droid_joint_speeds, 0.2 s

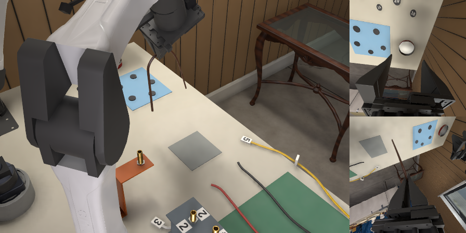R joints 35 3 77 67 87 34, 344 -64 249, 42 36 -83, -11 93 34, 3. L joints 1 21 80 76 90 -1, 396 296 113, 5 1 -100, 4 100 1, 75. Camera -7 -577 649, 45 59 -67, 79 -61 -1

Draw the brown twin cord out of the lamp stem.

[-0.11, 0.33, 0.34, -0.66, -0.31, 0.35, 1.00, 0.00, 0.00, 0.00, 0.00, 0.00, 0.00, 0.00]
